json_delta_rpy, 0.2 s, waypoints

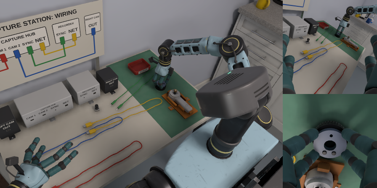R 555 -300 33, -2 -1 -100, 27 -96 0, 31, tips 19 -23 131, 19 24 131, -19 26 131, -19 -25 131. L 372 333 246, 51 -86 -7, -78 -49 39, 112, tips 19 66 131, 19 -66 131, -19 -66 131, -19 66 131. Base. Camera -46 394 897, 50 -47 -73, -61 -79 8

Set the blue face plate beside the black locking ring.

{"right": {"position": {"x": 0.1, "y": -0.5, "z": -2.9}, "rotation": {"roll": -0.1, "pitch": -0.3, "yaw": -0.1}, "grip": 0.37, "thumb": {"thumb_x": 0.1, "thumb_y": -5.9, "thumb_z": 0.2}, "index": {"index_x": 0.0, "index_y": 6.0, "index_z": 0.3}, "middle": {"middle_x": 0.0, "middle_y": 6.0, "middle_z": 0.3}, "ring": {"ring_x": 0.0, "ring_y": -5.9, "ring_z": 0.3}}, "left": {"position": {"x": 0.0, "y": -0.3, "z": 0.1}, "rotation": {"roll": 0.0, "pitch": -0.1, "yaw": 0.0}}, "base": {"forward": 0.3, "left": 0.5, "turn_left": 0.0}}
